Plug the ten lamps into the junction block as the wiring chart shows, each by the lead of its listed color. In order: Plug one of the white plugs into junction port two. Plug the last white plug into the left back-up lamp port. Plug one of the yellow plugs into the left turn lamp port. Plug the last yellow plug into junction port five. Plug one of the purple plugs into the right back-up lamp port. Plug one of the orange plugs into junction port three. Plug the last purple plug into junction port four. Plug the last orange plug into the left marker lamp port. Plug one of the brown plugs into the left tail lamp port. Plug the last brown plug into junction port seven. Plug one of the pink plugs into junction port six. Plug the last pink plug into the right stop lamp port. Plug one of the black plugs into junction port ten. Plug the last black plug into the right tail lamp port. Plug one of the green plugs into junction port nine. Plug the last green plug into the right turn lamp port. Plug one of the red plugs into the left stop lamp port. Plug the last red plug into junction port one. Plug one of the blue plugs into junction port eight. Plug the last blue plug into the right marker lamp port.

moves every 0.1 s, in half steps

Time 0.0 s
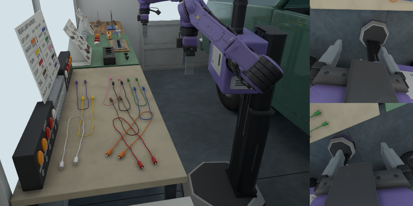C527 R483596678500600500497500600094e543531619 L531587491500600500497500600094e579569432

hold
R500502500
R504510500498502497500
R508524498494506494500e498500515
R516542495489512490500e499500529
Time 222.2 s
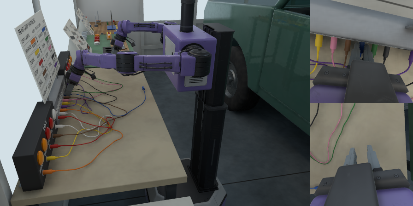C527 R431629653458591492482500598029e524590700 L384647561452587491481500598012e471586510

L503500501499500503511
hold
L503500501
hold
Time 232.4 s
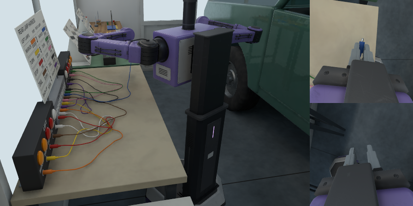C527 R565629714473591533578501563029e650590655 L462633664504587550600492505012e420580560

B500500465
R497500499 L499500498 B500500474
B500500483
R496500500 L496500498 B500500491
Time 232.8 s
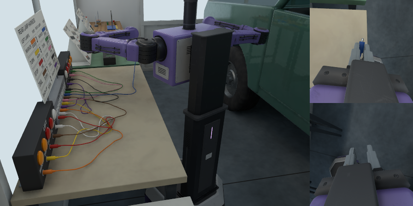C527 R575629713475591535582500557029e657590647 L469633669508587549600492498012e419580571

hold
hold
hold
hold
L488500500500494500500
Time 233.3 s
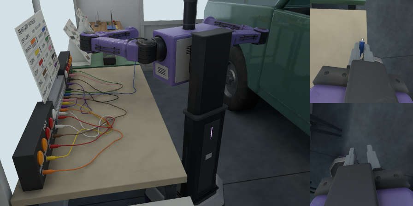C527 R575629713476591535582500557029e657590646 L468633669508587550600492498012e419580571

L472502500499484498500
L452504501501474497500
L436504502501466497500
L423506500501460497500
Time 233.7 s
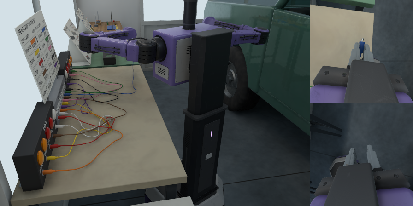C527 R575629713476591535582500557029e657590646 L462634669503586550599491510012e419579569

L417506501501456497500e494500478
L412506502501452497500e495504484
L411508500501452497500
L411508500502452496500
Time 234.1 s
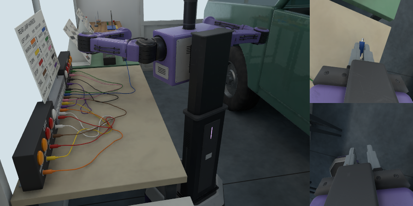C527 R575629713476591535582500557029e657590646 L448635670491586550593489536012e418580566

L410508498502452496500
L410506498503452498500
L411506500502452499500
L413508499502452499500e500504500
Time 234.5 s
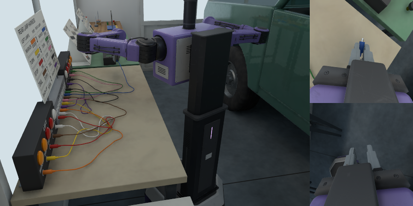C527 R575629713476591535582500557029e657589646 L432636669479586547579486560012e418579564

L413508499503452498500
L412508497503452498500
L412508497503452498500
L412508497503452498500
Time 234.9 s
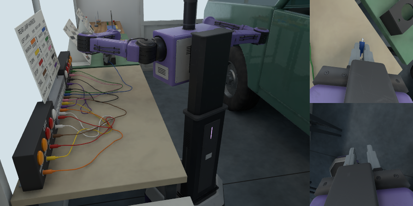C527 R575629713476591535582500557029e657590646 L418638669468586541559484579012e418579565

L412508497503452498500
L414510496503452498500e504504519
L414510496503452498500e504510519
L415512495504452500500
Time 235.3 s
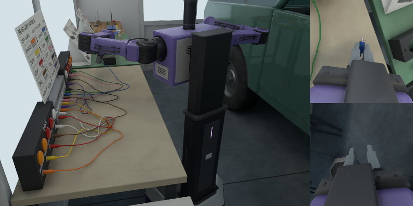C527 R575629713476591535582500557029e657590646 L403639669459586532534482592012e419580568

L414512493504452500500
L415514495504452500500
L414514493503452501500
L417514494504454502500
